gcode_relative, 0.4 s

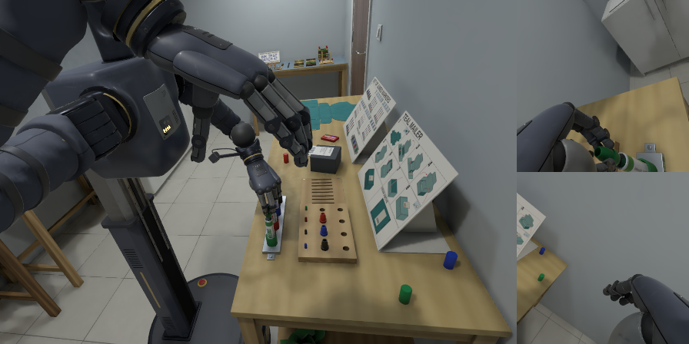R 410 -380 519, 0 0 -100, 100 0 0, 96, tips 15 -12 123, 21 106 124, 4 106 125, -13 107 122, -28 104 102. L 355 -40 154, 10 -4 -99, -47 88 -8, 10, tips 15 -35 123, 24 -58 125, 6 -62 126, -10 -43 56, -22 -42 51. Base. Camera 475 -653 657, -17 84 -52, 98 12 -13

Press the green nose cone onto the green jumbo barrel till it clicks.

T2 G91 G1 X-0.5 Y-0.3 Z-4.8 A0.2 B1.4 C0.0 S0.0
